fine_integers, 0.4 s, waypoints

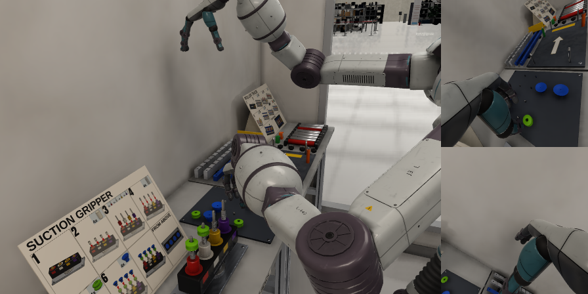R 837 -54 581, 0 0 -100, 100 0 0, 119, tips 21 -14 152, 30 130 154, 6 130 155. L 633 133 109, -1 0 -100, -76 64 1, 42, tips 21 -27 153, 34 -89 155, 9 -89 154. Base. Camera 262 1032 670, 40 -84 -36, -91 -42 -4
83657,-5420,58084,22189,22196,-23,11900,2127,-1356,15191,2995,12956,15361,573,13024,15452,63325,13344,10911,13215,-28418,-65,4190,2132,-2680,15313,3403,-8923,15456,904,-8899,15442,0,0,0

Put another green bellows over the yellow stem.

83604,-5328,58222,22178,22190,-2,11900,2125,-1353,15192,2996,12954,15362,572,13023,15453,63224,13274,2429,13208,-28422,29,4233,2147,-2698,15312,3401,-8902,15453,901,-8901,15438,0,2,-1
